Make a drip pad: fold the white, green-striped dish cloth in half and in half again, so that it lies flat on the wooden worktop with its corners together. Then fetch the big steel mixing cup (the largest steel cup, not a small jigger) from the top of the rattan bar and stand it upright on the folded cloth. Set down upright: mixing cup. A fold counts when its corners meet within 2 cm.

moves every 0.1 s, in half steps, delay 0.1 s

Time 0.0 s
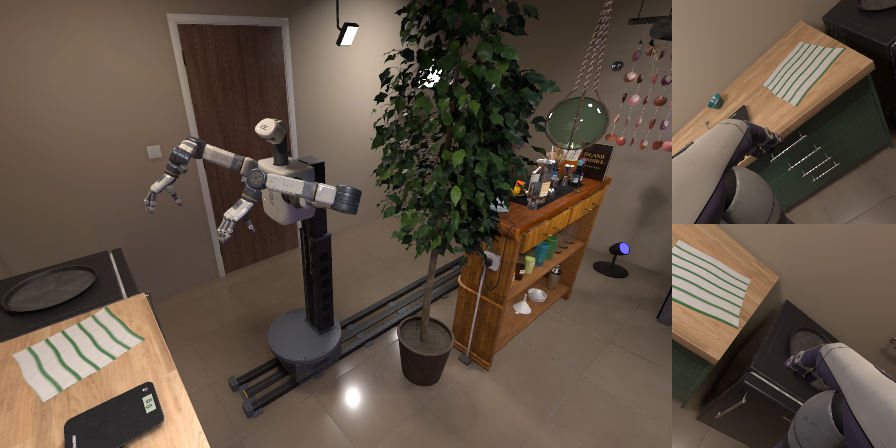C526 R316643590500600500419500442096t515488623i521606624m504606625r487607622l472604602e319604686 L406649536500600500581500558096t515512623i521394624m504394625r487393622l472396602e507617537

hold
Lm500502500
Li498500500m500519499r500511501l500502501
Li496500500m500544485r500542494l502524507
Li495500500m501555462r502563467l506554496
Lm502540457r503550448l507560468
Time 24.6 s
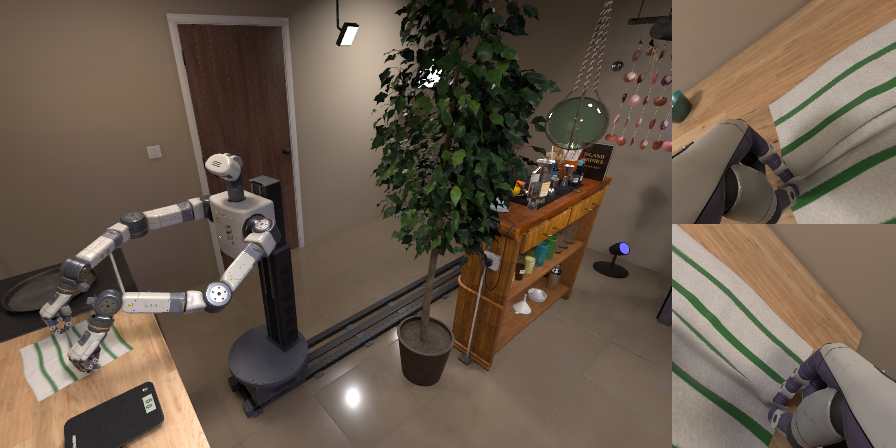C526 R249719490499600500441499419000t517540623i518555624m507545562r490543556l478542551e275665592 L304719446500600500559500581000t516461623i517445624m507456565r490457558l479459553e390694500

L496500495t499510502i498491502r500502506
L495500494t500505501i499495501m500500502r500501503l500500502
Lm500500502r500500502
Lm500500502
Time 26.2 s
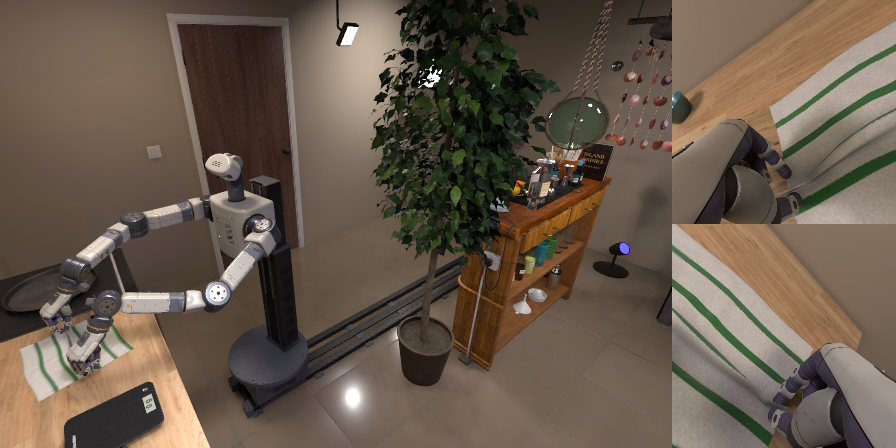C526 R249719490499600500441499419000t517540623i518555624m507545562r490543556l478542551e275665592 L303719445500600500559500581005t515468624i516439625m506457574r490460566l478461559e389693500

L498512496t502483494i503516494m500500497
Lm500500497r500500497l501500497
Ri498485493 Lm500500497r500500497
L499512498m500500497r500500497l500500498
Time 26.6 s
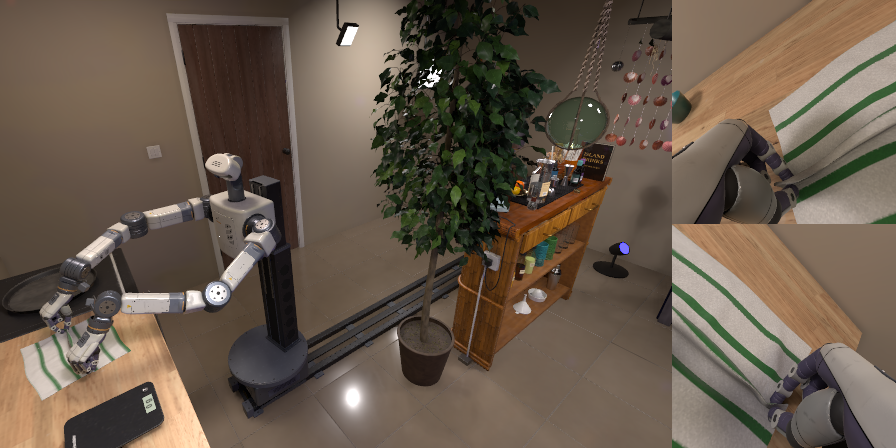C526 R249719490499600499441499419000t517540623i521554624m507545562r490543556l478542551e275665592 L303719445500600500559500581000t516461622i517446623m506456570r490460562l479461556e389694500

Lt501489496i501510496m500500497r500500497l500500498
Lt501492497i501508497m500500497r500500497l500500498
Lt501494498i501506498m500500497l500499498
Lt501488496i502511496m500500497r499499498
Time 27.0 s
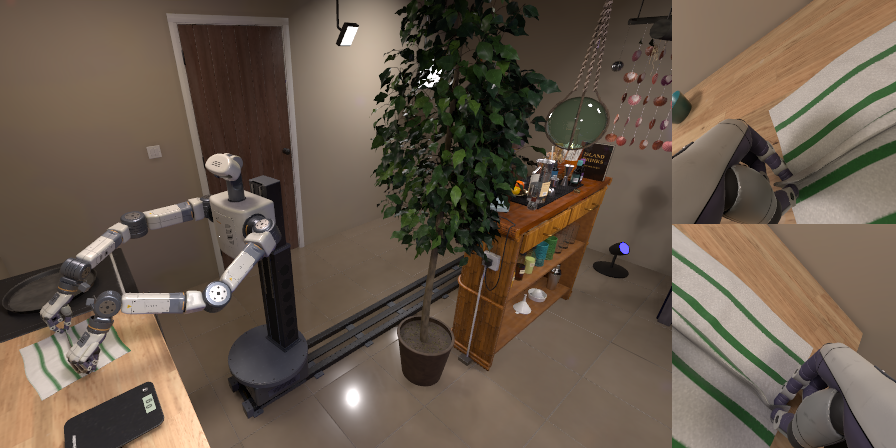C526 R250719490499600499441499419000t514540623i516555624m507545562r490543556l478542551e275665592 L303719445500600500559500581000t515461622i517446623m506456567r491460559l479460553e389694500

L498514496t501487495i502513495m500500497l500499499
Lt501486495m500499498l500499499
Lr500499499
Lm500499499l500499499
Li503513495r500499499
Lt502485495r500499499
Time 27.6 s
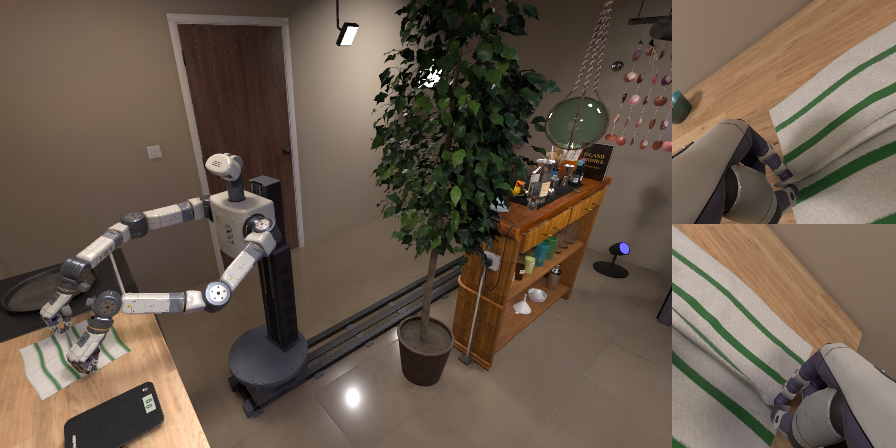C526 R250719490499600499441499419000t514540623i516555624m507545562r490543556l478542551e275665592 L303719445499600500559500581000t515461622i517446623m506455563r490459557l478458551e389694500

L499514498i502514494r500498499
hold
Lt501485494
hold
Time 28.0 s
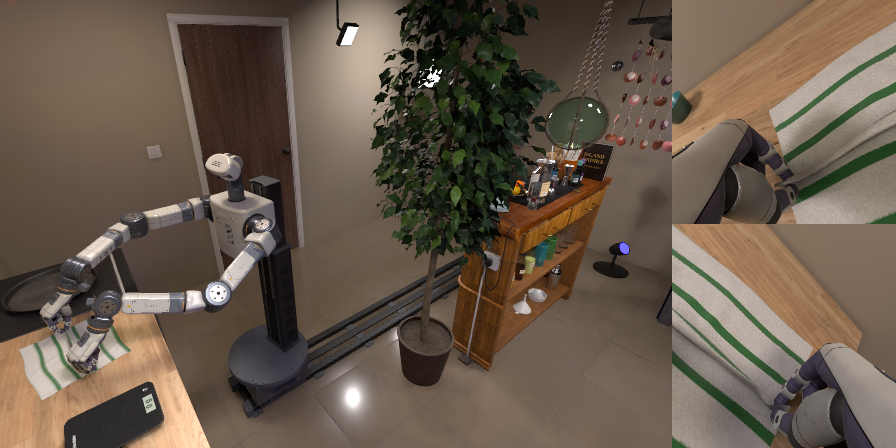C526 R250719490499600499441499419000t514540623i516555624m507545562r490543556l478542551e275665592 L303719445499600500559500581000t515461623i518446624m506455563r490457556l478458551e389694500

R500508500 L501510497
R503492501 L500496500
R508474503502502499500 L503476505
R516448510 L509452514500502500500
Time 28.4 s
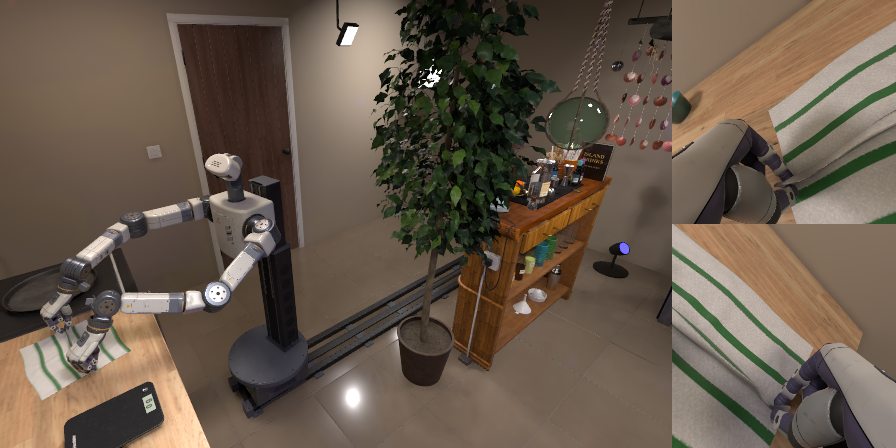C526 R250719490499600500441500419000t514540623i516555624m507545562r490543556l478542551e275665592 L303719445500600500559500581000t515461623i517446624m506455563r490457556l478458551e389694500

R526430523500504500500 L517432521500506500500
R535424536502506499500 L527426529
R540426543502508499500e481446538 L532430534501506497500
R545432547502508499500e481444544 L538438537501508497500
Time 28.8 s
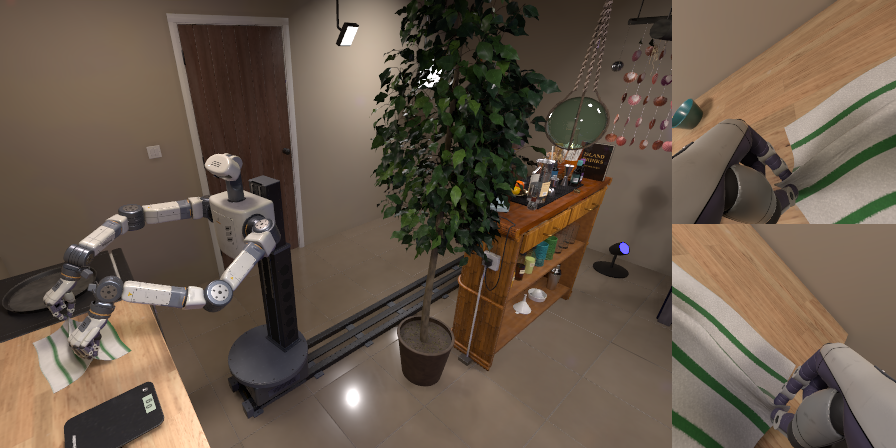C526 R255705495500600501439500421000t514540623i516555624m507545562r490543556l478542551e272658597 L306706450500600500561500579000t515461623i517446624m506455563r490457556l478458551e391691498

R551440551502508499500 L542444542502510499500
R556448557501508497500 L547450546502510499500
R560454560503508496500 L547456548502510499500
R561458562503510496500 L548460550504510498500
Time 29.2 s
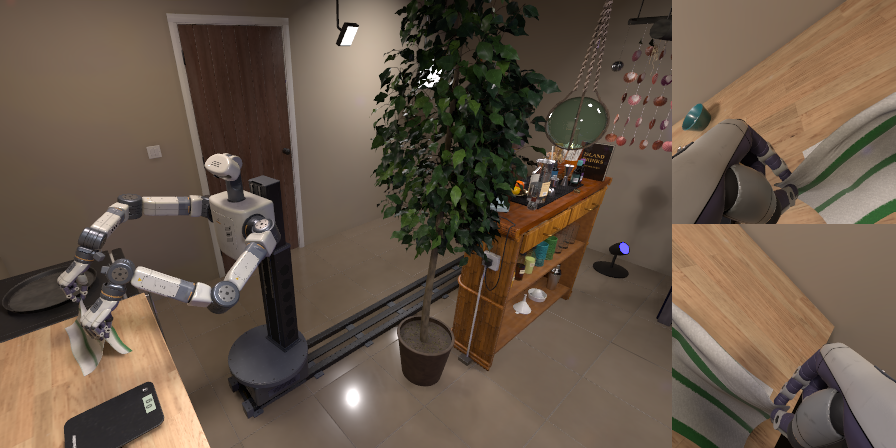C526 R265694505500600501434501425000t514540623i516555624m507545562r490543556l478542551e269648605 L315695458501600501565499576000t515461623i517446624m506455563r490457556l478458551e397690495

R563462563504510498500e493464537 L549466552504510498500
R564470565502510499500e495464536 L549472552503510496500
R564474565502510499500e498466532 L552476553501510497500
R567480566503510496500e498472528 L552480553502510499500e546496489
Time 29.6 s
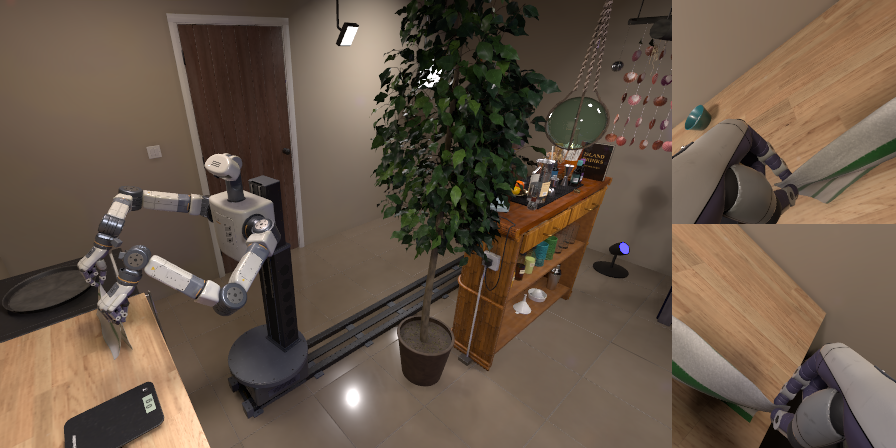C526 R278687518501600501429502429000t514540623i516555624m507545562r490543556l478542551e267642613 L324689468502600501570497571000t515461623i517446624m506455563r490457556l478458551e404691493

R567484566503510496500e499474525 L552484553502510499500e561482484
R568488567504510498500 L552488553504510498500e571470482
R567490566504510498500 L553490555504512498500e570466484
R564492565504510498500 L550492554502510499500e572464488
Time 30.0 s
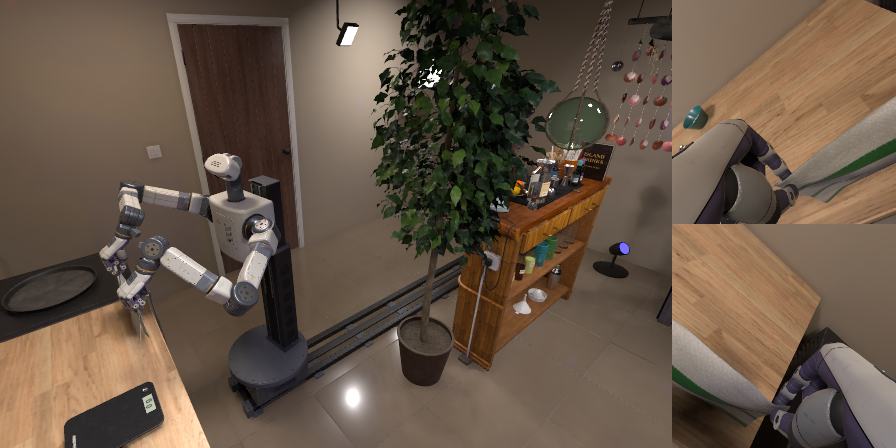C526 R290684531502600502425503434000t514540623i516555624m507545562r490543556l478542551e266636619 L335686478503600502575497566000t515461623i517446624m507455563r490457556l478458551e415689491

R559494558502510499500 L546496549502510499500e569464491
R547496546502508499500 L538498537502508499500
R533500533 L525500526
R517500516 L512500512502502499500
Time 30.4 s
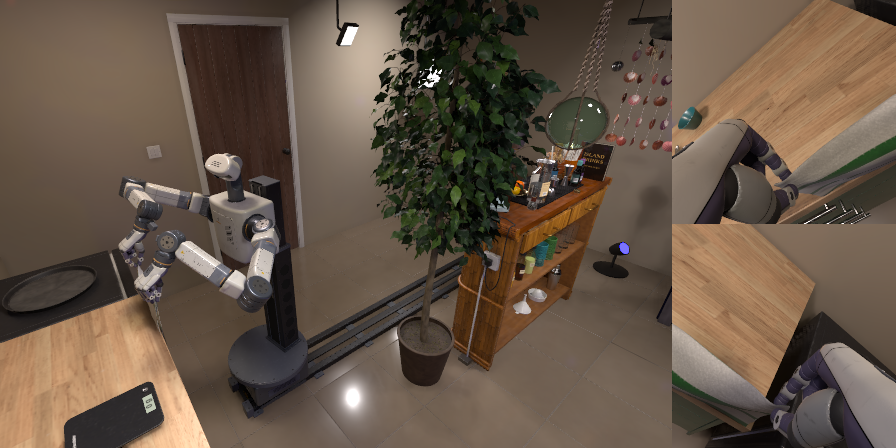C526 R300683541503600502421503439000t514540623i516555624m507545562r490543556l478542551e267633621 L343685487503600502579496562000t515461623i517446624m506455563r490457556l478458551e428683489

hold
R500500500 L500500500
hold
hold
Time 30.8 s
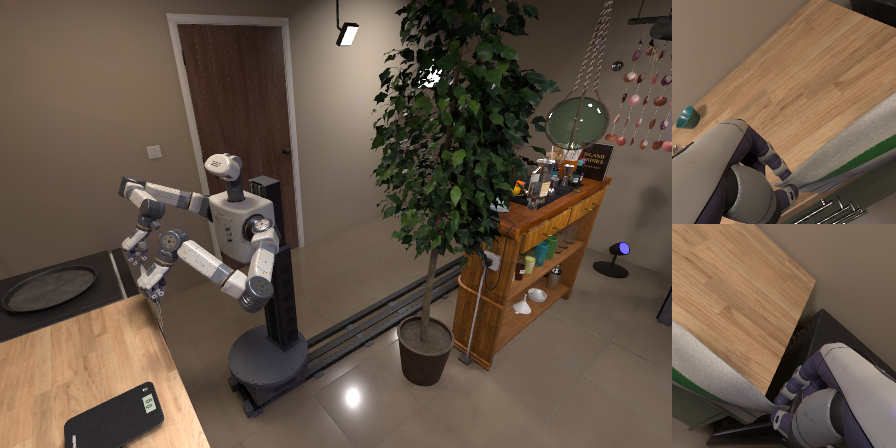C526 R302683543503600503421504439000t514540623i516555624m507545562r490543556l478542551e267632621 L344685488504600503579495561000t515461623i517446624m506455563r490457556l478458551e429683489

hold
hold
L501496502
hold
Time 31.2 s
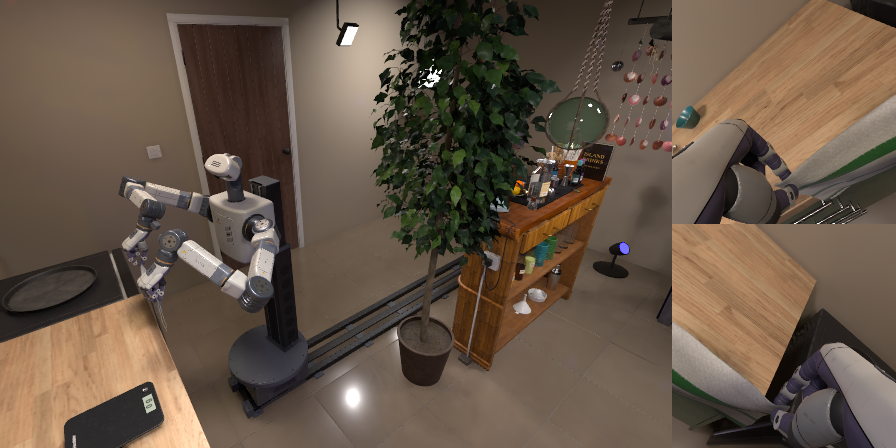C526 R303683543503600503421504439000t514540623i516555624m507545562r490543556l478542551e267632621 L344685488504600503579495561000t515461623i517446624m506455563r490457556l478458551e429683489

hold
hold
hold
hold
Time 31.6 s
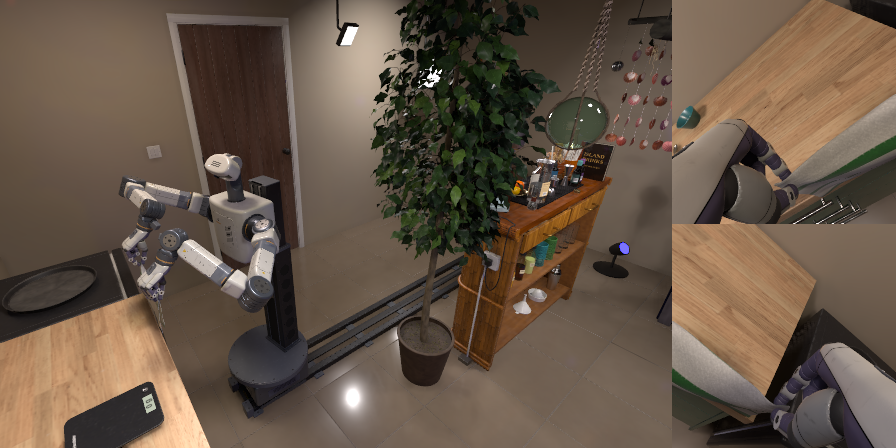C526 R303683543503600503421504439000t514540623i516555624m507545562r490543556l478542551e267632621 L344684489504600503579495561000t515461623i517446624m506455563r490457556l478458551e429683489

hold
hold
hold
hold
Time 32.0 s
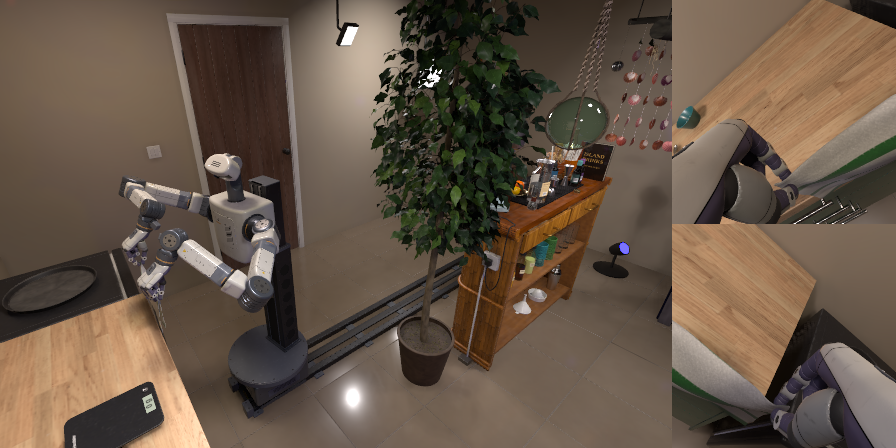C526 R303683543503600503421504439000t514540623i516555624m507545562r490543556l478542551e267632621 L344684489504600503579495561000t515461623i517446624m506455563r490457556l478458551e429683489

hold
hold
hold
hold
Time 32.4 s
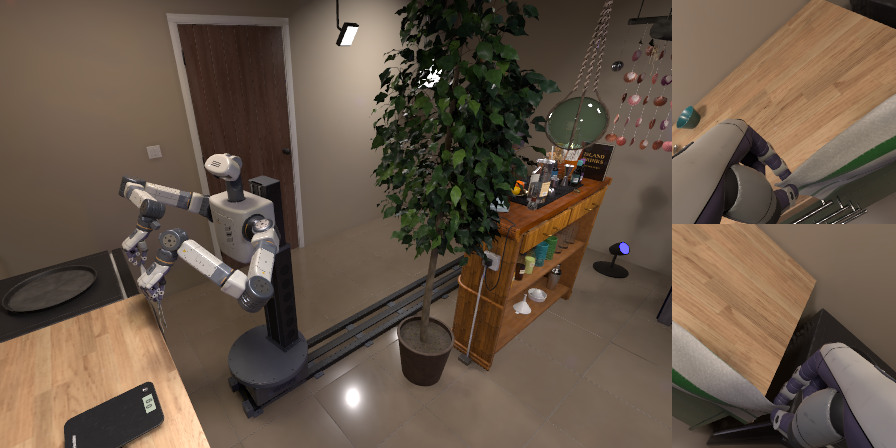C526 R303683543503600503421504439000t514540623i516555624m507545562r490543556l478542551e267632621 L344684489504600503579495561000t515461623i517446624m506455563r490457556l478458551e429683489

hold
hold
hold
hold
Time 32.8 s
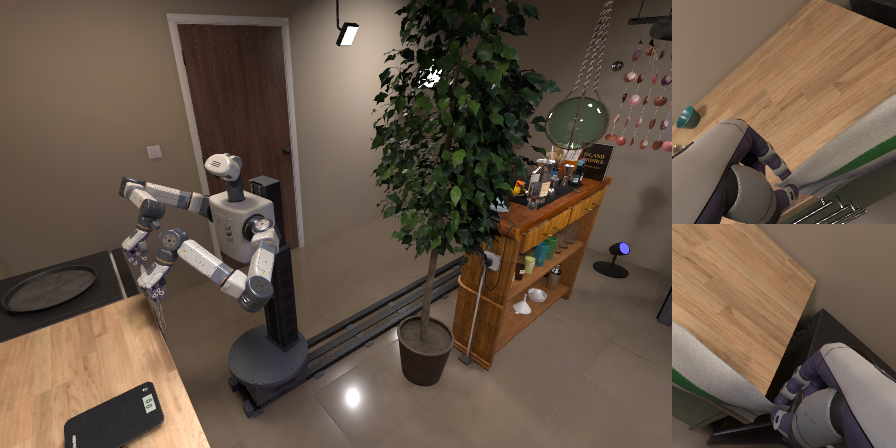C526 R303683543503600503421504439000t514540623i516555624m507545562r490543556l478542551e267632621 L344684489504600503579495561000t515461623i517446624m506455563r490457556l478458551e429683489

R489504490501502497500 L489506490503500496500
R474510479504502494500 L474510479504502494500
R458520467506500490500 L458520467507502492500
R445528460507500488500 L448526461506502490500
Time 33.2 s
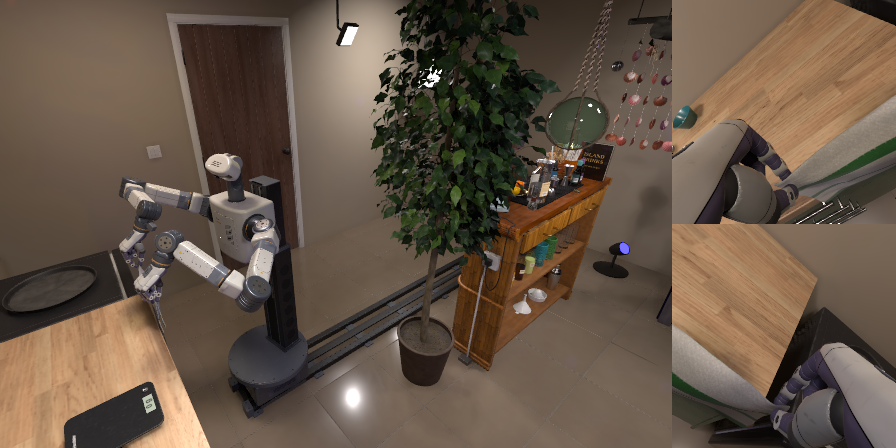C526 R300684541506600505420507440000t514540623i516555624m507545562r490543556l478542551e267633621 L342685486506600504579492560000t515461623i517446624m507455563r490457556l478458551e427682489

R439538456507500488500 L442536457508500489500
R438546454509500487500e494532483 L441544455509500487500
R441554455509500487500 L444552456509500487500
R444558456509500487500 L446558457509500487500
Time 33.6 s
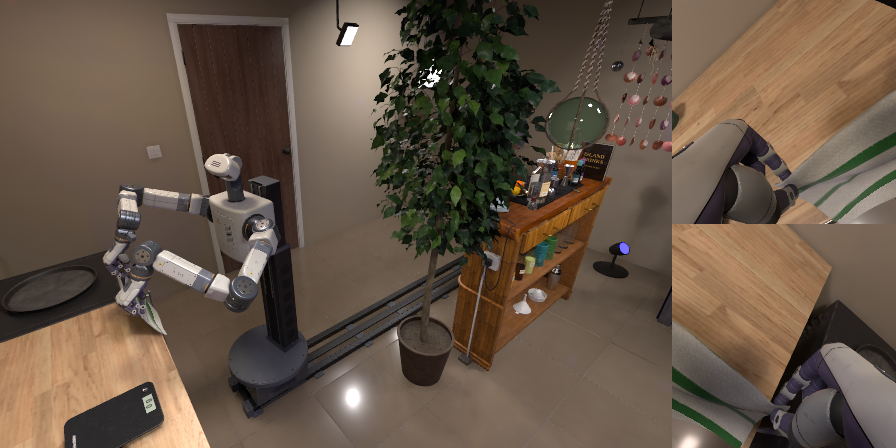C526 R290690533513599510422517440000t514540623i516555624m507545562r490543556l478542551e265640618 L332692479513599510579483559000t515461623i517446624m506455563r490457556l478458551e416683489

R445564460509500487500 L447562459509500487500
R445564460510500489500 L448562461509500487500
R447566459508500489500 L449562462508500489500
R450564460508500489500 L451560462508500489500
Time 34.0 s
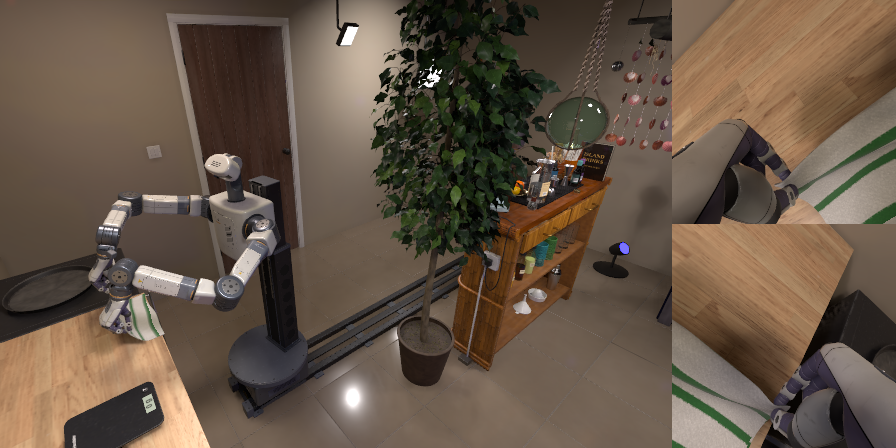C526 R278703524523596518424529442000t514540623i516555624m507545562r490543556l478542551e265648613 L321704470524596518576471557000t515461623i517446624m506455563r490457556l478458551e404683492

R448560461508502489500 L451556462506500490500
R449550462506502490500e517534456 L449546462506500490500
R456536468504500494500e518520463 L456532468504498494500
R468524475503500496500 L466520474503498496500
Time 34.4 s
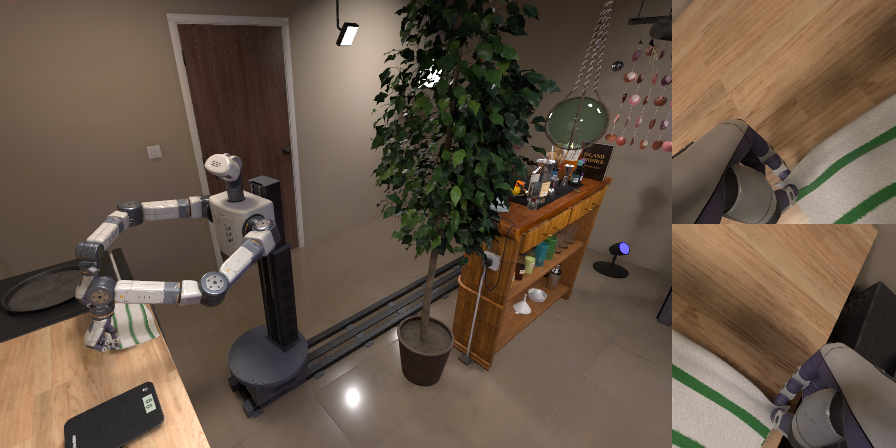C526 R270713518530593522426537444000t514540623i516555624m507545562r490543556l478542551e267656604 L313714464530593522574463556000t515461623i517446624m506455563r490457556l478458551e390682496

R482512486 L482510486
hold
L499500498
hold
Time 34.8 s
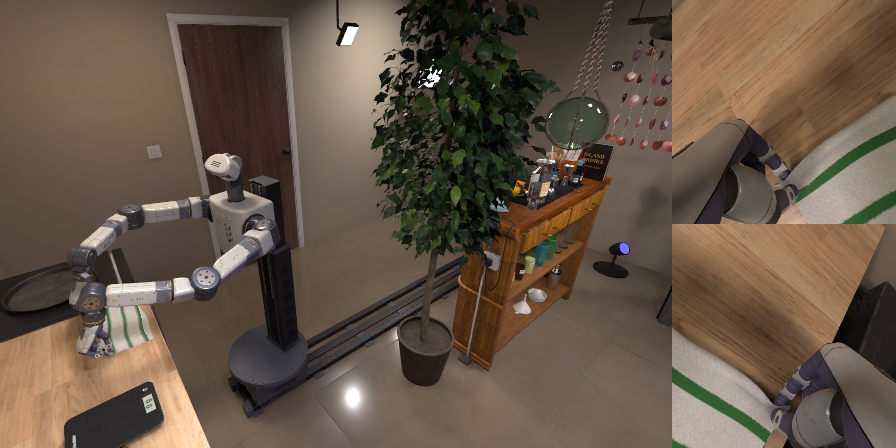C526 R265717514531592524426539445000t514540623i516555624m507545562r490543556l478542551e270658600 L308717461531592524573461556000t515461623i517446624m506455563r490457556l478458551e382679499

hold
hold
Rt503510496i502489496m500500502r500500502l500499501 Lt502490496i502509496m500500502r500501502l500501501
Rt502499499i500501499m500499504r501497503l501497503 Lt501501500i500499500m500502504r500504504l501503503
Rt502490501i499509501m500500507r500498505l501498507 Lt500510501i498490501m500501507r500502508l501502507
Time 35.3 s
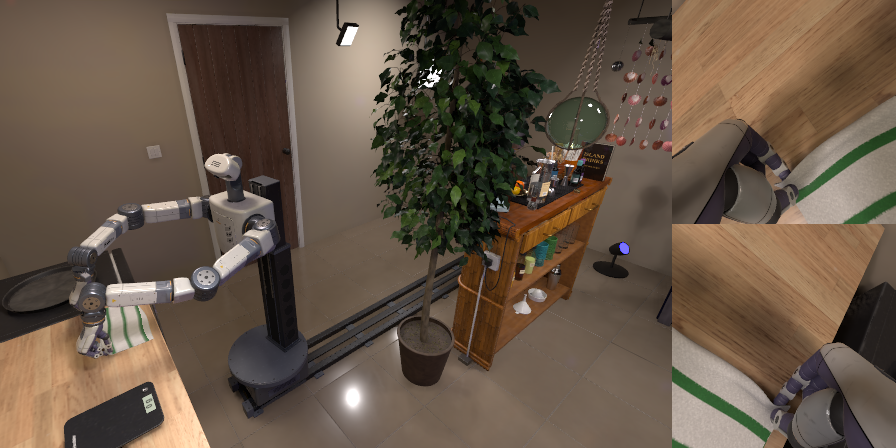C526 R265717514531592524426539445000t514540623i517555624m507545563r490543556l478541551e270658600 L308717461531592524573461556000t515461623i517446624m507455563r490457556l478458551e383679499

Rt501488501i498511501m500499506r500499504l501499505 Lt500512502i498489502r500501505l500501505
Rt500490502m500500503r500500503l500500503 Li499491501m500500503r500500503l500500503
Rm500500502r500500502l500500502 Lt500504501m500500502r500500502l500500502
Rt500499500m499500502r500500502 Lm500500502r500500502
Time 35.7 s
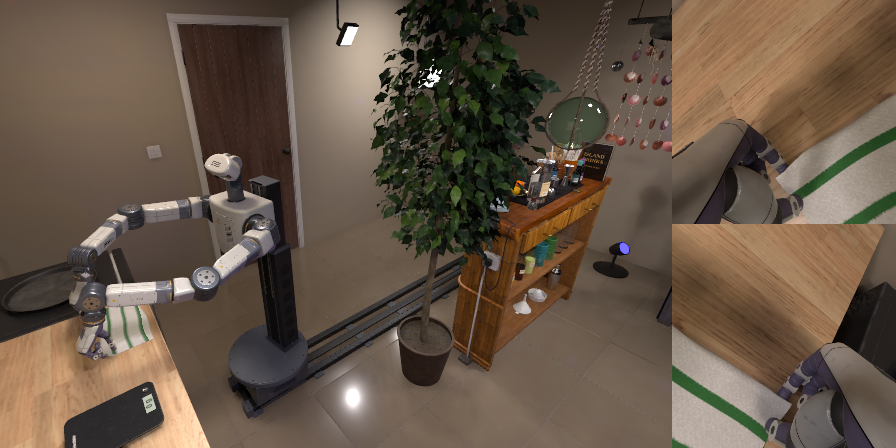C526 R265717514531592524426539445011t515528624i515565625m507544570r490540562l478539557e270658600 L308717461531592524573461556011t515472625i515435625m507456570r490460563l478461557e383679499

R497498499t500496500i500504500r500500502l500500502 L499498498t500504500i499496501m500500502r500500502l500500502
R486486489496500502500t500495500i500506500m500500502r500500502 L485486487497500504500t500505500i499494501m500500502r500500502
R474472479493498508500t500495500i500505500m500500502r500500502 L468472475493502508500i500495500m500500502
R477464480490488511500m500500502 L465464477490510511500l501500500
R491462486489478514500l501500500 L475462485491520513500m499500502
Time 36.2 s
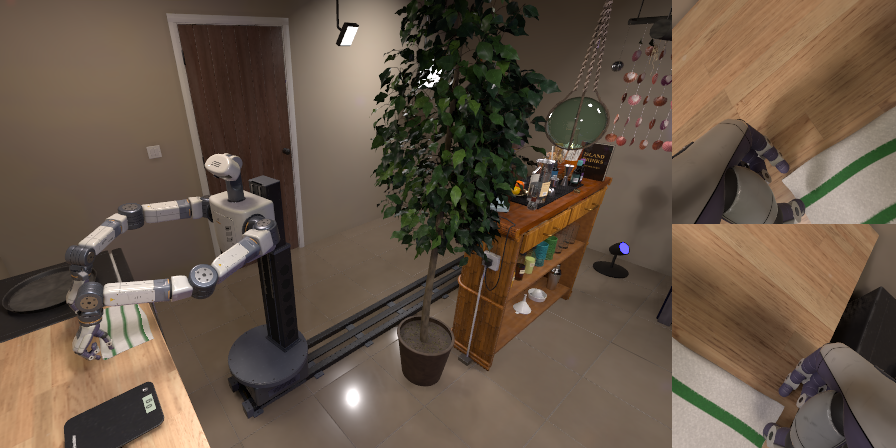C526 R263714512529593522426536444019t515523624i515571625m506544573r490540565l478539559e270658600 L305714458529593522574464556019t515477625i515430626m507456573r490460566l478461559e379676501

R514466498489470514500m500500501 L488468499493530512500
R534472506491466513500 L496472511494536512500
R548478512493462512500 L498478519494538510500
R556480515493462512500 L496480524494538510500
